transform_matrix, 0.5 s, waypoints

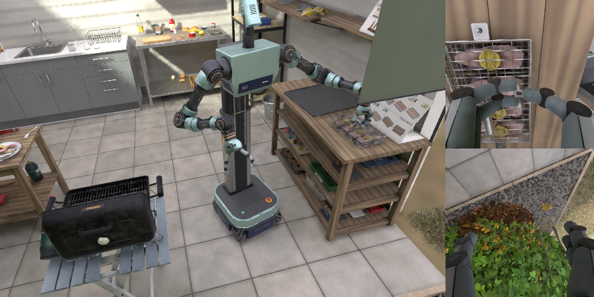R 429 -297 961, 57 0 -82, 46 83 32, 126, tips 0 -75 146, 12 74 147, -12 74 147. L 437 560 910, 0 0 -100, -31 -95 0, 4, tips 0 13 129, 12 -10 131, -12 -7 130. Base. Camera 1371 -857 1870, -73 36 -58, 48 87 -6
right matrix: -0.679 0.458 0.573 0.429 0.560 0.829 0.000 -0.297 -0.475 0.321 -0.819 0.961; gripper: 0.126; thumb: 0.000 -0.075 0.146; index: 0.012 0.074 0.147; middle: -0.012 0.074 0.147
left matrix: 0.950 -0.312 0.002 0.437 -0.312 -0.950 -0.003 0.560 0.003 0.002 -1.000 0.910; gripper: 0.004; thumb: 0.000 0.013 0.129; index: 0.012 -0.010 0.131; middle: -0.012 -0.007 0.130
base: 0.000 0.000 0.000

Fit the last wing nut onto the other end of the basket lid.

right matrix: -0.681 0.457 0.571 0.429 0.559 0.829 0.002 -0.297 -0.473 0.321 -0.821 0.961
left matrix: 0.950 -0.312 -0.004 0.437 -0.312 -0.950 0.005 0.560 -0.006 -0.003 -1.000 0.910; gripper: 0.000; thumb: 0.000 0.001 0.121; index: 0.012 0.004 0.121; middle: -0.012 0.000 0.127
base: 0.084 0.048 -0.025
